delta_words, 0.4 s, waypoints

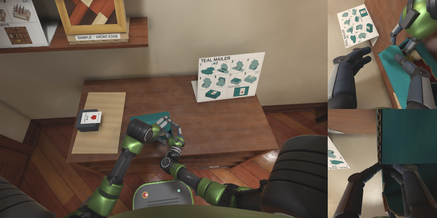R 36 853 385, -26 11 96, -96 10 -27, 0, tips 0 -7 144, 12 8 145, -12 6 145. L 10 749 331, 57 57 59, -39 82 -41, 51, tips 0 35 146, 12 -33 147, -12 -33 147. Base. Camera 956, 0 87 49, 100 0 0

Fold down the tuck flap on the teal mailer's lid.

R near 1 tipaway 0t500526484i500471481m500484492 L left 24 up 8 away 7 tipnear 5 ccw 15 tipleft 4 close 2t500498500i500500500m500501500 B500500500
